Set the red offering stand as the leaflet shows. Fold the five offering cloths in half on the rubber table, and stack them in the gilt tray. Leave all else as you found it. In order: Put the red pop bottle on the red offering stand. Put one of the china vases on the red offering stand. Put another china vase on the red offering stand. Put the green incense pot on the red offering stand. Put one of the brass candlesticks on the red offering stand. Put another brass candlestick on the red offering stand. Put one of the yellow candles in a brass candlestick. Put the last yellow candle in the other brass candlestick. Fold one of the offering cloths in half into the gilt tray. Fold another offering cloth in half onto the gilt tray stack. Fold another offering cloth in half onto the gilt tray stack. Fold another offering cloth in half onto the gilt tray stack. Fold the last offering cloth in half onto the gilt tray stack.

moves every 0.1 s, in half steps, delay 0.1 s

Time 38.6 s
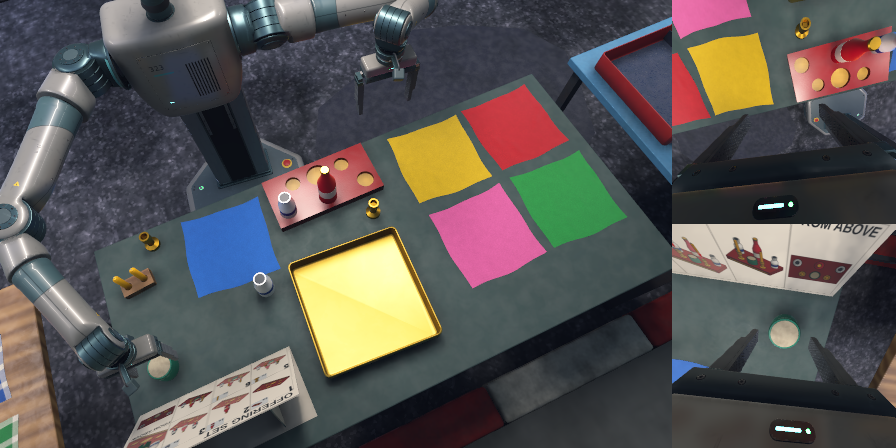C567 R372799284501600500409500459094e316719348 L522756449498600499405497468128e547728521

L504506491497496505500e501514496
L504506491497496505500e501516496
L503508489497496505500e502518491
L504508486498494507500e502514491
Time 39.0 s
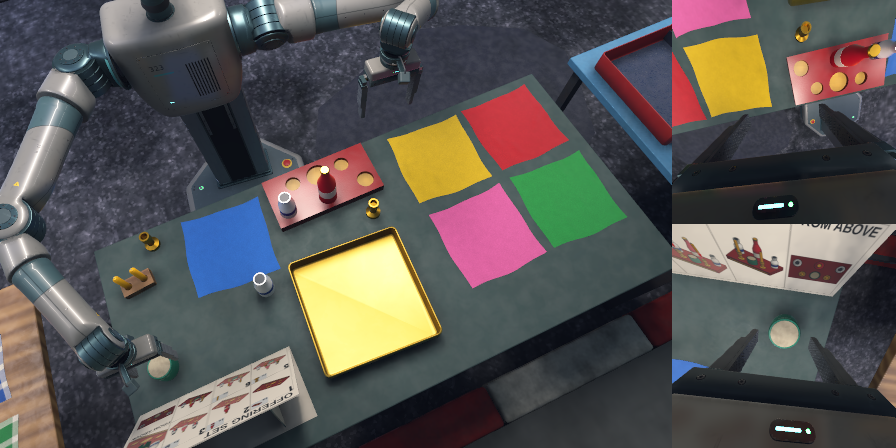C567 R372799284501600500409500459094e316719348 L523758447494600498406494466128e547730521

L504510484498494507500e502514491
L505510482498494507500e502514491
L505512482498496507500e502520485
L505514480498496507500e502520487
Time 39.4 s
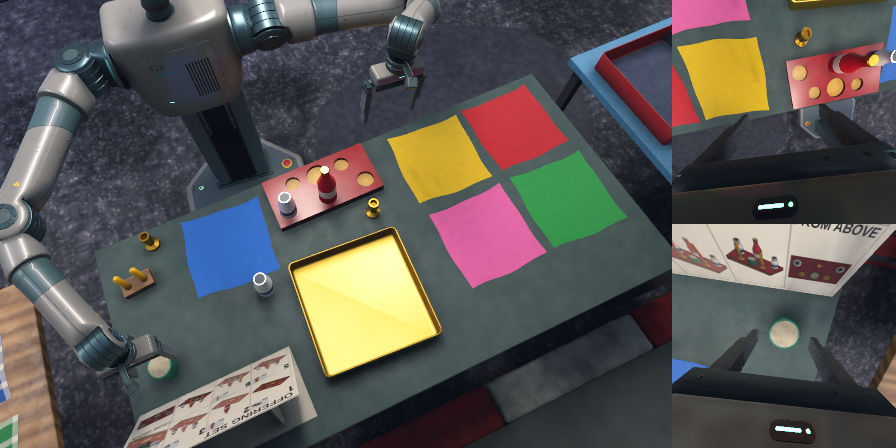C567 R372799284501600500409500459094e316719348 L524760444490599497408489463128e547733519

L504512478498496507500e503520482
L503512474498496507500e503516482
L502512472496496507500e502518479
L502514470e503518474
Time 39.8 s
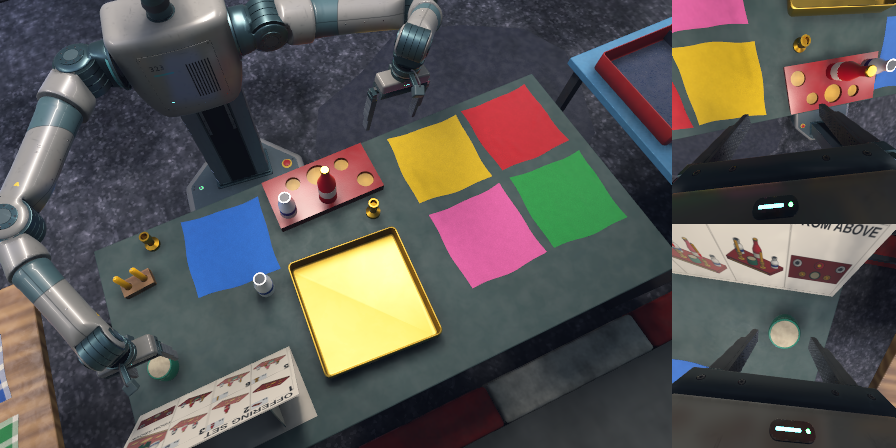C567 R372799284501600500409500459094e316719348 L525762440486599496409485461128e547737516

L501514468498498507500e504516470
L500514465498498507500e504514470
L500514463498498507500e504514470
L500514463497498505500e503514468
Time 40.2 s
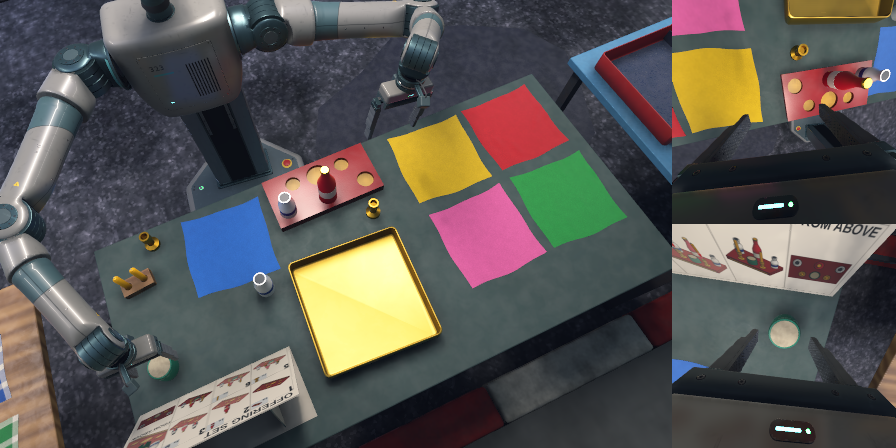C567 R372799284501600500409500459094e316719348 L526765434481598494411480460128e548741512

L499512461499500504500e505512459
L498510459499500504500
L498508457499500504500
L497508455e504508455
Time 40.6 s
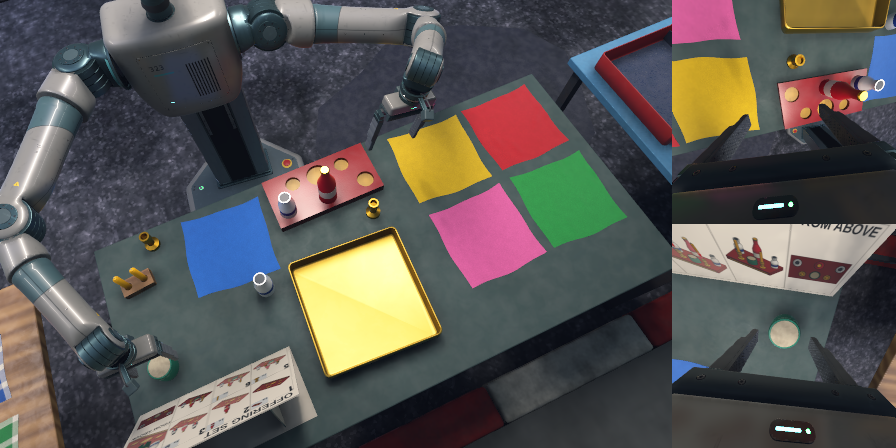C567 R372800284501600500409500459094e316719348 L526768426478597494412477459128e548743506

L497506455499500502500e504508455
L497504455e504500449
L495504456500502500500e504498449
L495502454e503494447
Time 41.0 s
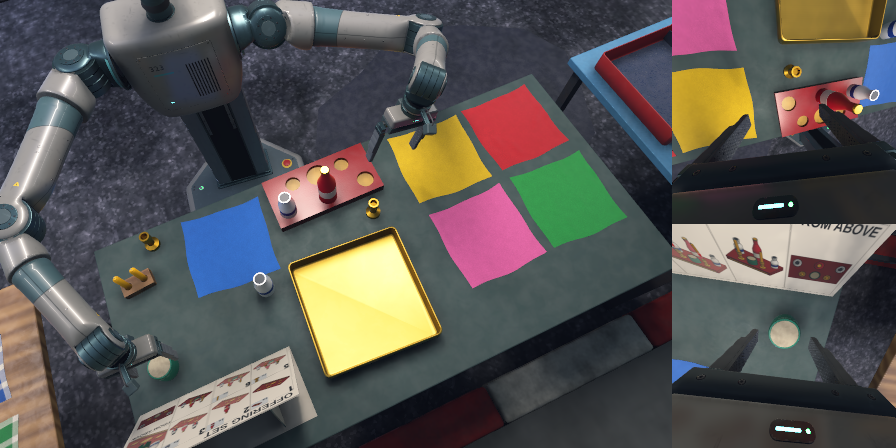C567 R372800284501600500409500459094e316719348 L526769418476597494412476459128e549743498

L497500453499502498500e503496451
L497496455499502498500e502490449
L498496457501502496500e502488449
L500494458501502496500e501484448
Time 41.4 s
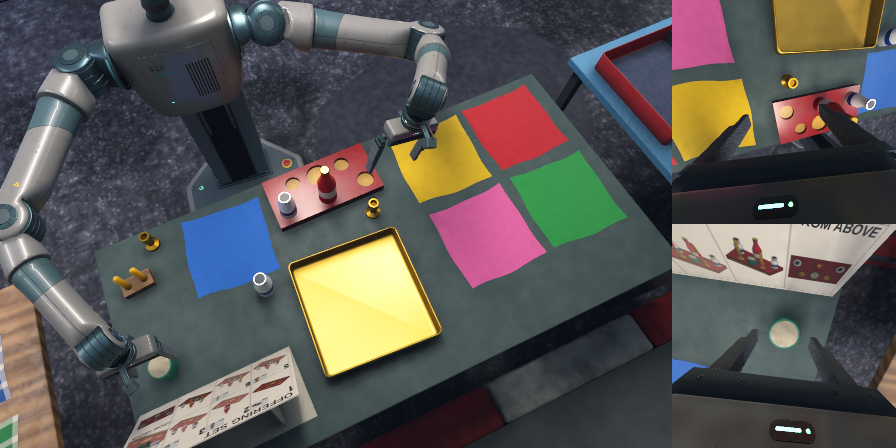C567 R372799284501600500409500459094e316719348 L526770410477597495411477461128e550742490

L501492460502502493500e501484454
L501490460500502494500e501478454
L502488462502502491500e501474454
L504488463502500491500e500474458
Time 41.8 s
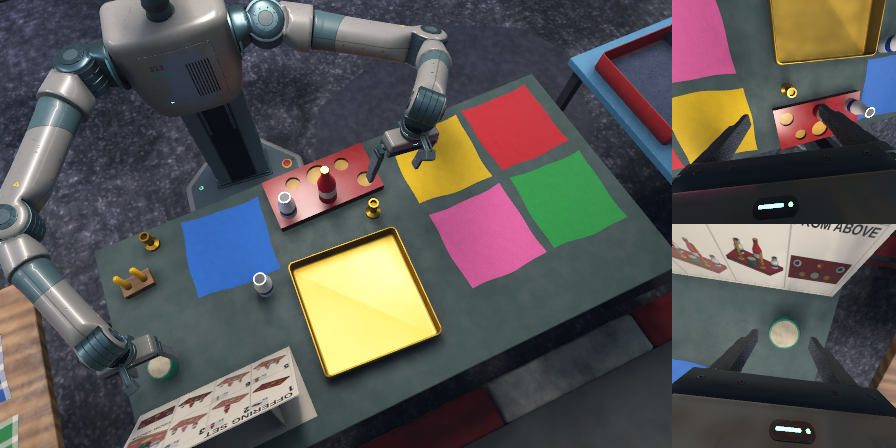C567 R372800284501600500409500459094e316719348 L526769402480598497410480462128e550739482

L505486467502500491500e499476461
L508484469500500492500e498474463
L508484471500500492500e499470467
L509482472502500491500e499466467
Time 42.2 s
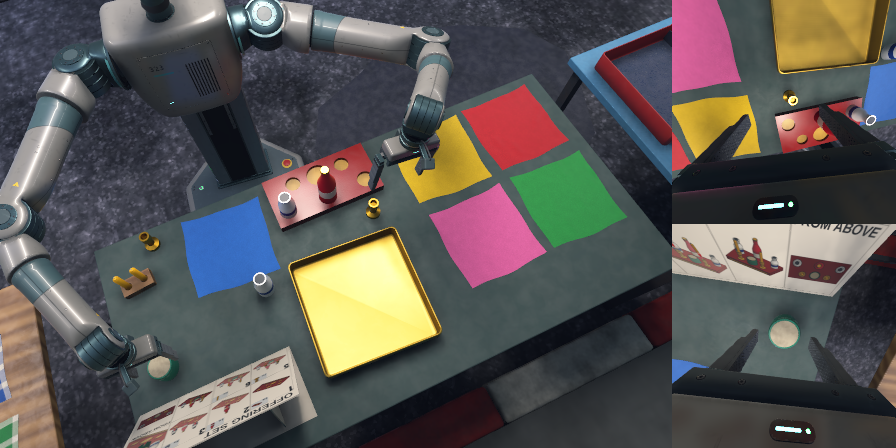C567 R372799284501600500409500459094e316719348 L528767397484599498409485461128e550734476

L510484476502500491500e498472471
L508482479502500491500e497470468
L509482481502498491500e497474476
L510482483499498490500e497476476
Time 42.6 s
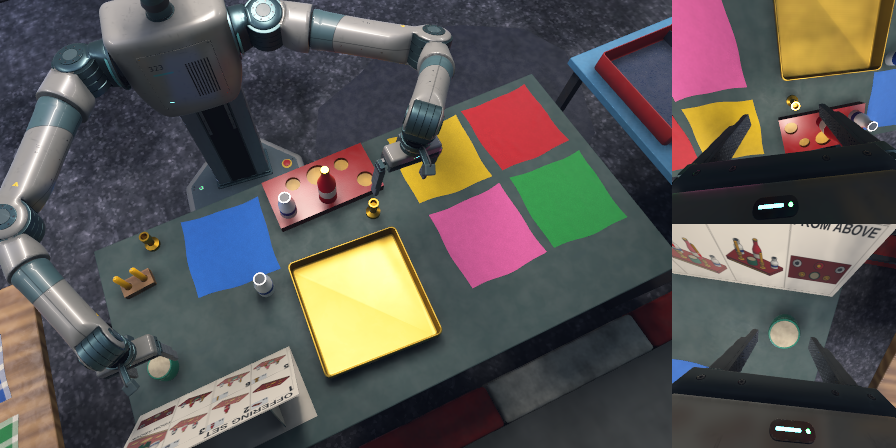C567 R372799284501600500409500459094e316719348 L530764392490599499408490461128e550728472

L510482485500498492500e497472476
L511484487500498492500e497478482
Re510502499 L509482489500498494500e497476482
L508484491500500494500e497480484
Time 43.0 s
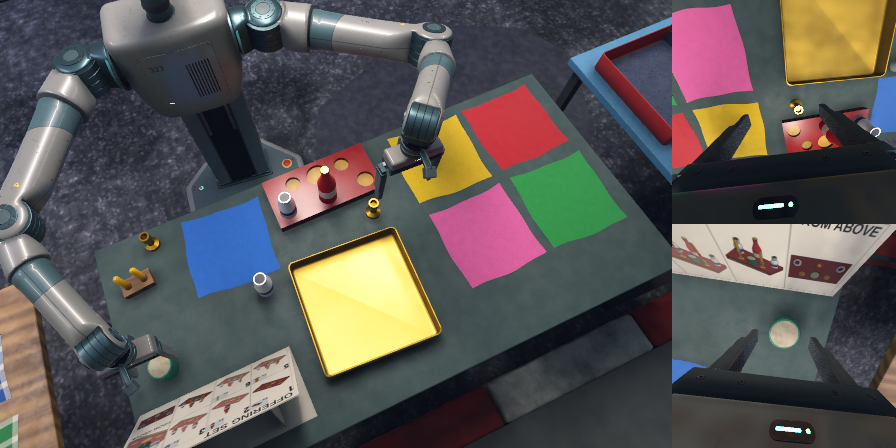C567 R372800284501600500409500459094e316719348 L532762389494600499408495460128e550723469

L507486494500500494500e497482484
Re510504499 L507488494500500494500e497486484
L505490494501498496500e497484488
L503492497501498496500
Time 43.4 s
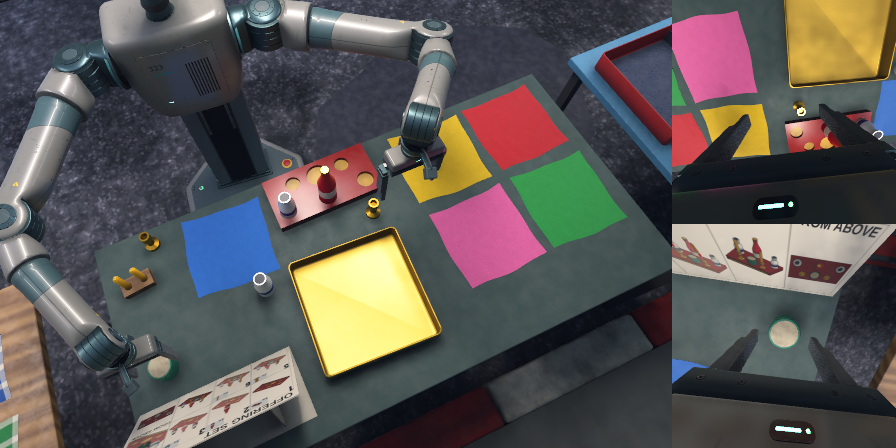C567 R372800284501600500409500459094e316718348 L534760387498600500408498460128e549720467

L501492498
L500494500
hold
hold
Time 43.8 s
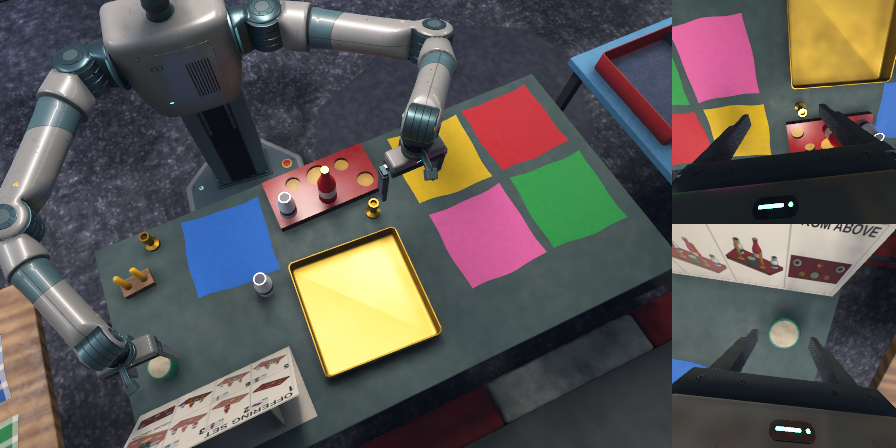C567 R372799284501600500409500459094e316719348 L534759387500600500409500459128e549718466

hold
hold
L497496503
hold
L495494504
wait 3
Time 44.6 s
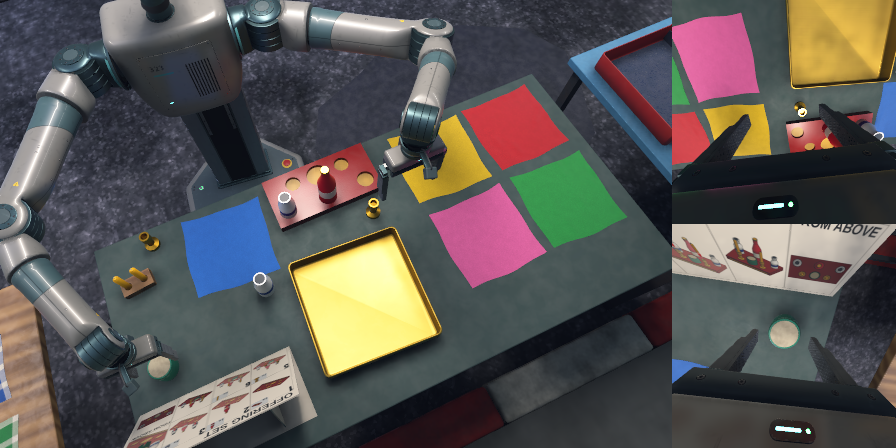C567 R372799284501600500409500459094e316719348 L534759387500600500409500459128e549718466

L488500495500500500460
L477502486500500500460e495490483
L459504474500500500472e491484467
L444504464e489486453
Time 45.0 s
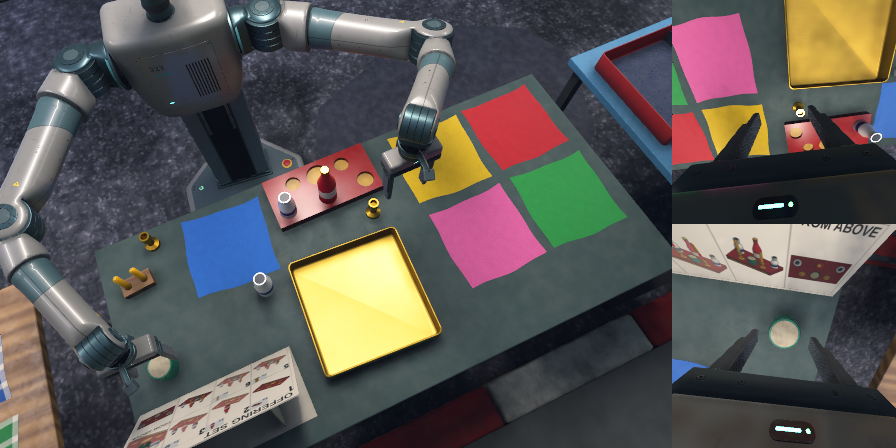C567 R372800284501600500409500459094e316719348 L532759386500600500409500459088e549718465

L425506451e481492435
L413508444e475498420
L406512440
R499498502 L404510436
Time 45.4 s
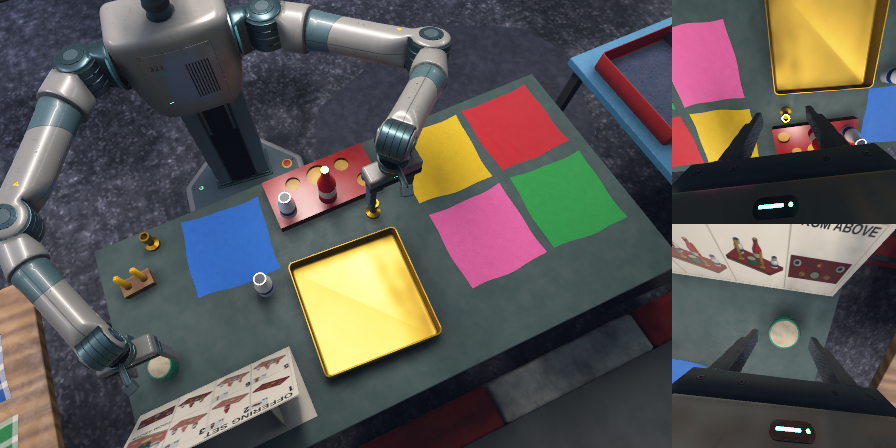C567 R372800284501600500409500459094e316719348 L519761377500600501409500459080e546716456

L404510436
L403512439
L402512441
L402514443
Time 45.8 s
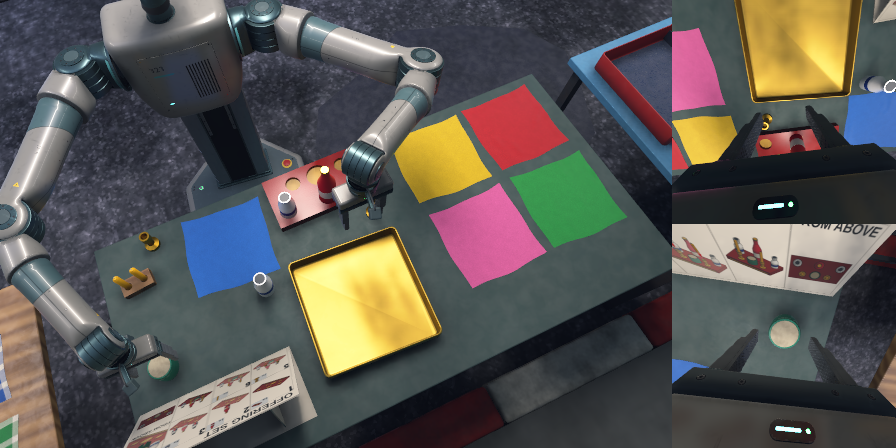C567 R372799284501600500409500459094e316719348 L503763366500600501409500459080e540716442

L401516445e449502419
L400516450
L397518453
L396520457
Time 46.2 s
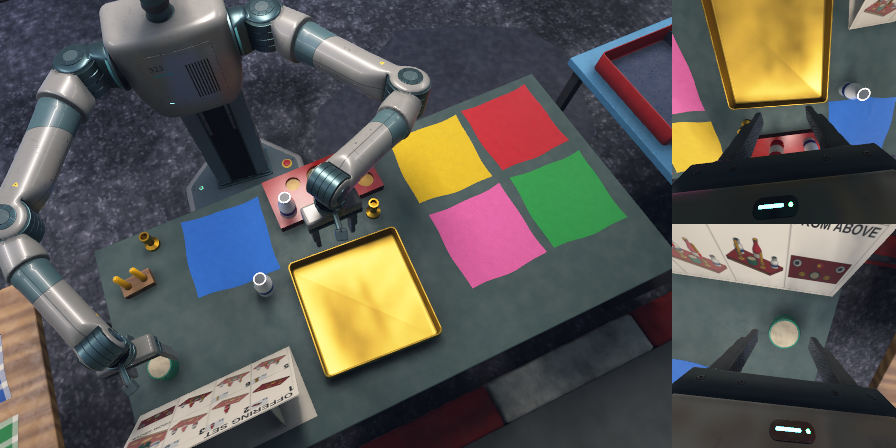C567 R372799284501600500409500459094e316718348 L486766356500600501409500459080e532717428

L395522460
R499498502 L396522464
L394522466
L394524466e429510433
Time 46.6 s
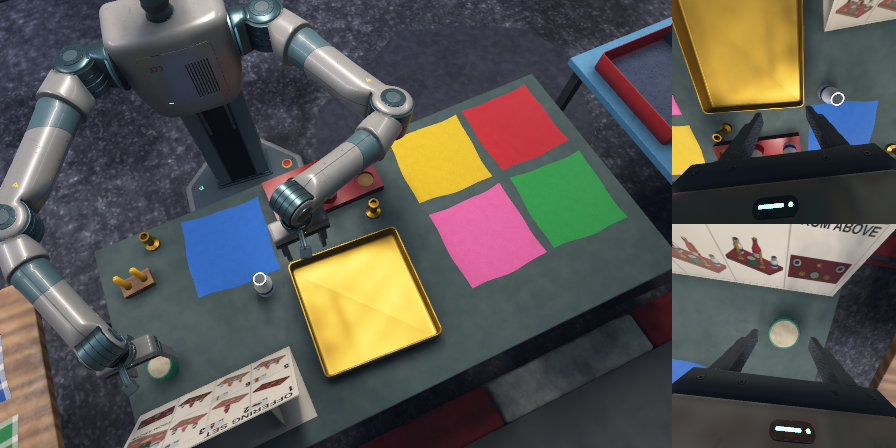C567 R372800284501600500409500459094e316718348 L470770350500600501409500459080e521719415

L394524466498500499500e425510436
L397528467e426510440
L399538469
L408546470
